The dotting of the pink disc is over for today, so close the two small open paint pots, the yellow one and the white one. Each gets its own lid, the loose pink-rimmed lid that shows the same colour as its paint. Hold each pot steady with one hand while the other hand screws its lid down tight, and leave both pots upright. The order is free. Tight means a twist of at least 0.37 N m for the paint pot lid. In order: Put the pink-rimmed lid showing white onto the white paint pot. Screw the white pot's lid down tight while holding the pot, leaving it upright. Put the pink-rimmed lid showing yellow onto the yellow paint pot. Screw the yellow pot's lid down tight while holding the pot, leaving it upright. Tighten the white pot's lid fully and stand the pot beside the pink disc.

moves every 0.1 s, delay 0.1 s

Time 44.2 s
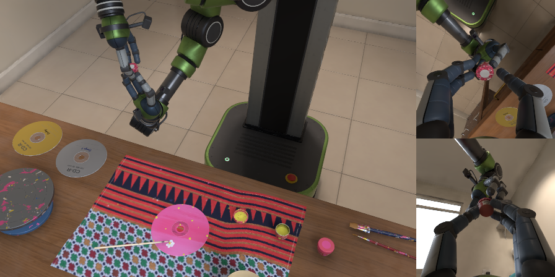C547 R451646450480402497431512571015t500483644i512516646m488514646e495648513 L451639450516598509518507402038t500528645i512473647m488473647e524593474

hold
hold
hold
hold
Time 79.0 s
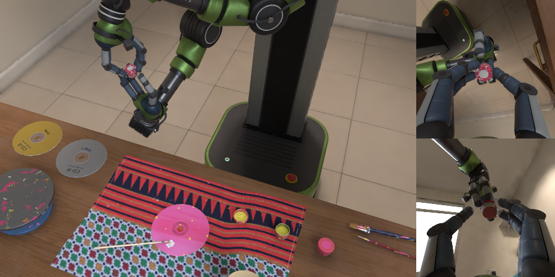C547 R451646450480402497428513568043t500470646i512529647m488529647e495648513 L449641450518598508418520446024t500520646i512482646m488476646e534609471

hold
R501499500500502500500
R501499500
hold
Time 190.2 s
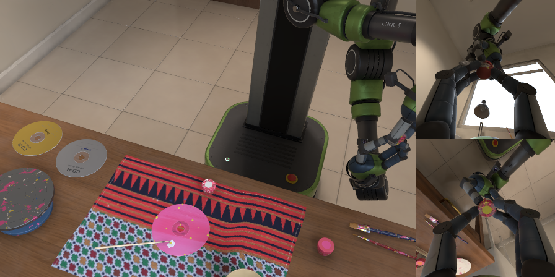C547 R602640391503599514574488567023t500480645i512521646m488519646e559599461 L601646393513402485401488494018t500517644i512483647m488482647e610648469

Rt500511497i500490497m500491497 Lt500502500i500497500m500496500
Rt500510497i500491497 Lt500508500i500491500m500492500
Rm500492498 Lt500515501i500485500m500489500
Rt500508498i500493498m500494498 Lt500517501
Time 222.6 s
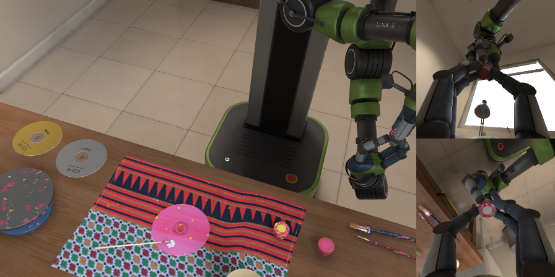C547 R601640392502599514563488577022t500481644i512521646m488520646e558603462 L601646394513402485401488494015t500514643i512484644m488482647e610648470

hold
hold
hold
hold
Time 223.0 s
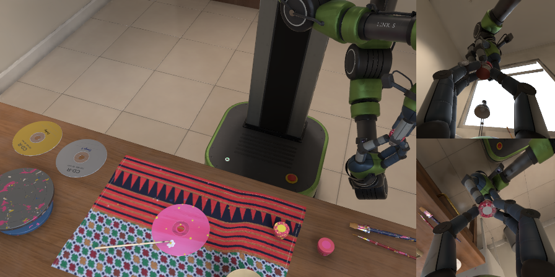C547 R601640392502599514563488576022t500481644i512521646m488520646e558603462 L600646394513402485401488494015t500514643i512484644m488482647e610648470

hold
hold
hold
hold
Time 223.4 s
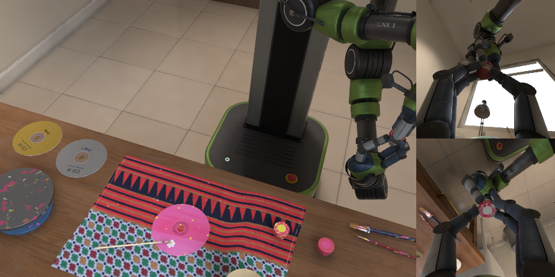C547 R601640392502599514563488576022t500481644i512521646m488520646e558603462 L600646394513402485401488494015t500514643i512484644m488482647e610648470

hold
hold
hold
hold
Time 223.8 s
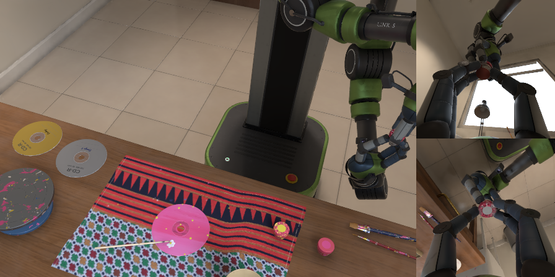C547 R601640392502599514563488576022t500481644i512521646m488520646e558603462 L600646394513402485401488494015t500514643i512484644m488482647e610648470

hold
hold
Rt500523490i500479492m500478491
hold
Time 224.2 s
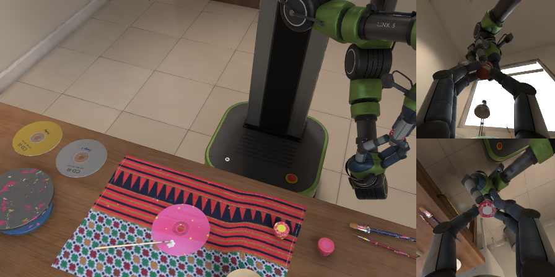C547 R601640392502599514563488576022t500481644i512521646m488520646e558603462 L600646394513402485401488494015t500514643i512484644m488482647e610648470

hold
hold
hold
hold
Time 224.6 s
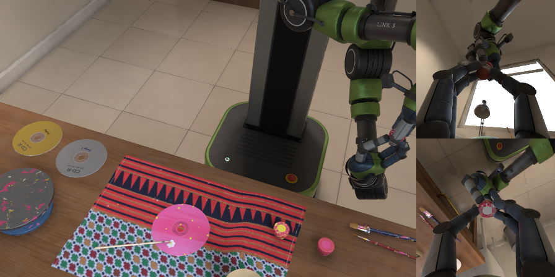C547 R601640392502599514563488576022t500481644i512521646m488520646e558603462 L600646394513402485401488494015t500514643i512484644m488482647e610648470

hold
hold
R500500501499505501500
R500500501499508502500
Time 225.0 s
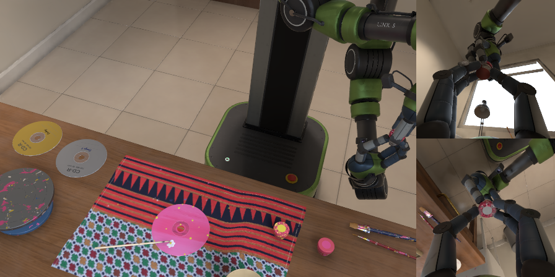C547 R601640392502599514563488576022t500481644i512521646m488520646e558602462 L600646394513402485401488494015t500514643i512484644m488482647e610648470

R500500502499511502500
R499500502499511502500
hold
R499499501
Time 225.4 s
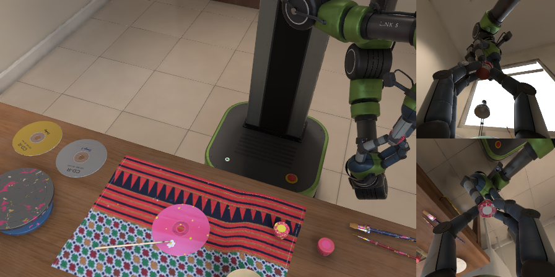C547 R601640392501599514571489570022t500481644i512521646m488520646e559601462 L600646394513402485401488494015t500514643i512483645m488482647e610648470

hold
hold
hold
R499500501500504500500
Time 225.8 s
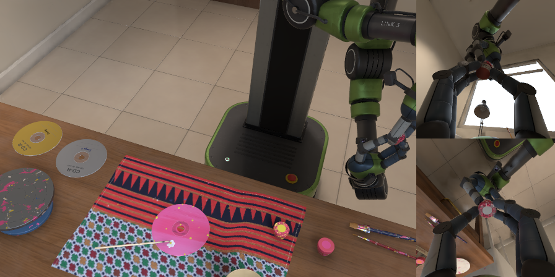C547 R601640392501599513572490568022t500481644i512521646m488520646e559600462 L600646394513402485401488494015t500514643i512483645m488482647e610648470

R499500501500507501500
R499500501500509501500
R499500501499508501500
R499500501499506501500
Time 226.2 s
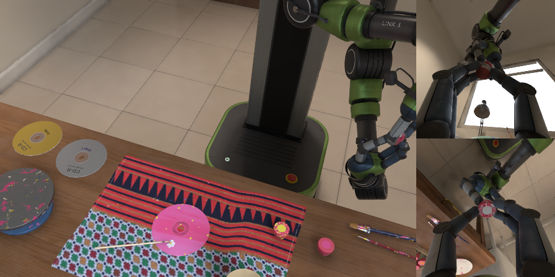C547 R601640392502599514576490564022t500481644i512521646m488520646e560599461 L600646394513402485401488494015t500514643i512482645m488482647e610648470

hold
hold
hold
hold
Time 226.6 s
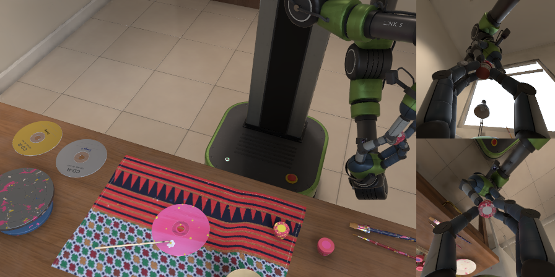C547 R601640392502599513578490562022t500481644i512521646m488520646e560599461 L600646394513402485401487494015t500514643i512482645m488482647e610648470

hold
hold
hold
hold
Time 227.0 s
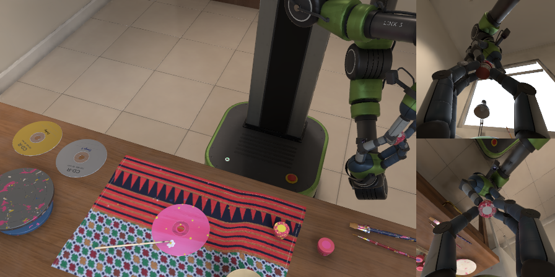C547 R601640392502599513578490562022t500481644i512521646m488520646e560599461 L600646394513402485401487494015t500514643i512482645m488482647e610648470

hold
hold
hold
Rt500522491i500479492
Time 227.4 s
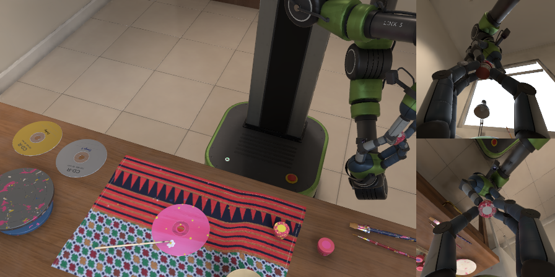C547 R601640392502599513578490562022t500481644i512521646m488520646e560599461 L600646393513402485401487494015t500514643i512482645m488482647e610648470

hold
hold
hold
hold
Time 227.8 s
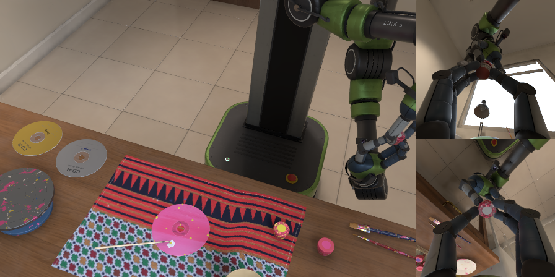C547 R601640392502599513578490562022t500481645i512520646m488520646e560599461 L600646393513402485401487494015t500514643i512482645m488482647e610648470

hold
hold
hold
hold
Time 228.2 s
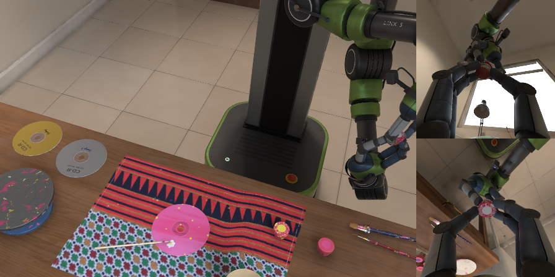C547 R601640392502599513578490562022t500481645i512520646m488520646e560599461 L600646393513402485401487494015t500514643i512482645m488482647e610648470

hold
hold
hold
hold
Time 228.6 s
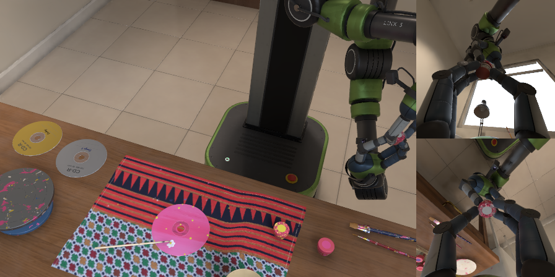C547 R601640392502599513578490562022t500481645i512520646m488520646e560599461 L600646393513402485401487494015t500514643i512482645m488482647e610648470

hold
hold
hold
hold
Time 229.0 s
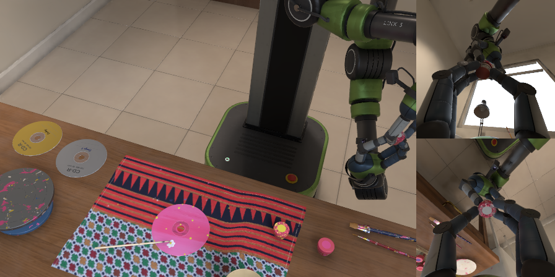C547 R601640392502599513578490562022t500481645i512520646m488520646e560599461 L600646393513402485401487494015t500514643i512482645m488482647e610648470

hold
hold
hold
hold
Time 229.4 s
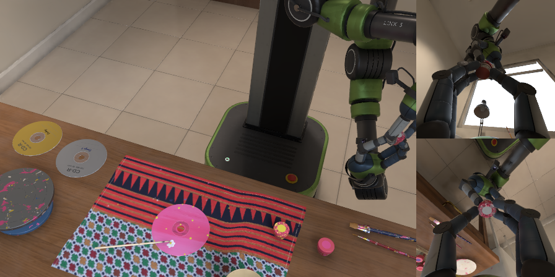C547 R601640392502599513578490562022t500481645i512520646m488520646e560599461 L600646393513402485401487494015t500514643i512482645m488482647e610648470

hold
hold
hold
Lt500479490m500523491
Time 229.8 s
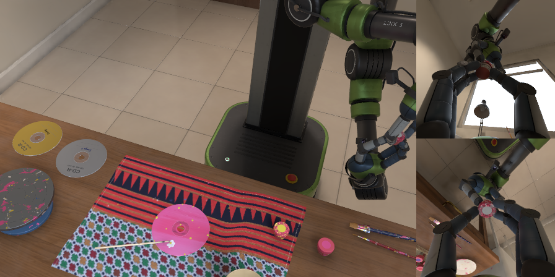C547 R601640392502599513578490562022t500481645i512520646m488520646e560599461 L600646393513402485401487494015t500514643i512482645m488482647e610648470

Rt500518494i500483495m500482493 Lt500483493i500512496m500519493
Rt500514495i500486495m500484494 Lt500498498i500501499m500505497
Rt500512496i500488496m500486495 Lt500513502i500490501m500491499
Rt500511497i500490497m500488496 Lt500517503i500487502m500487500
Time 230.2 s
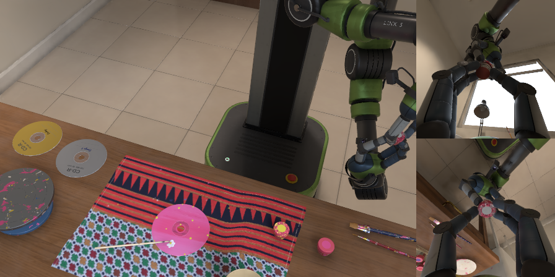C547 R601640392502599513578490562023t500480645i512520646m488520646e560599461 L600646393513402485401488494017t500516643i512481645m488483646e610648470

Rt500510497i500490497m500489496 Lt500518503i500487502m500484501
Rt500509498i500491498m500490497 Lt500510501i500493501m500488501
Ri500492498m500491497 Lt500503500i500498500m500489501
Lm500492501
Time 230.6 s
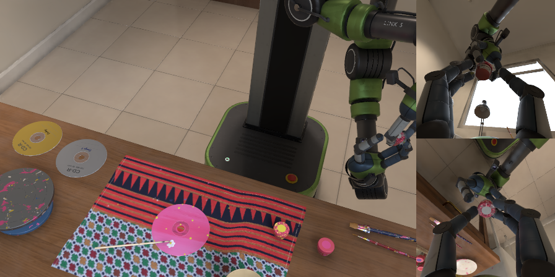C547 R601640392502599513578491561024t500479646i512520646m488519646e560599461 L600646394513402485401488493048t500533646i512469647m488469646e610648470

Rt500509497i500493498m500492497 Lm500500501
Rm500493497 Lm500503500
R500498502m500493498 Lm500504500
R500497502 Lm500503499
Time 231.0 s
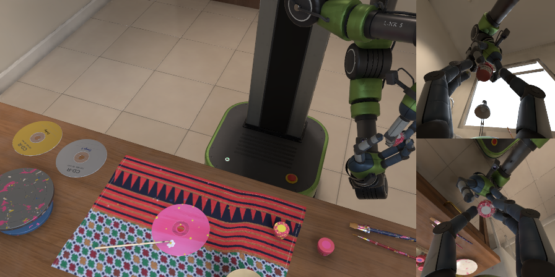C547 R601640392501599513579491561024t500478646i512520646m488519646e560599461 L600646394513402485401488493048t500533646i512469647m488467647e610648470

R499493501
R496488500t500508498i500494498m500493498
R487480498
R476474496499499500500
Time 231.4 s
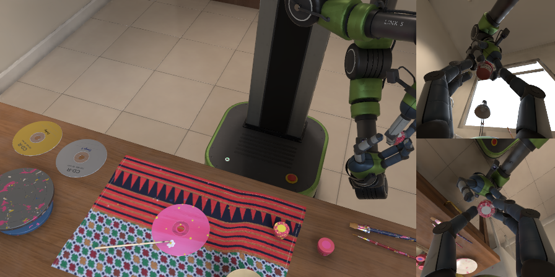C547 R601638392501599513578491561024t500479646i512520646m488519646e560598461 L600646394513402485401488493047t500533646i512469647m488469646e610648470

R459473493t500509497
R443478491498498500500
R429486489498498500500
R419492488497498500500
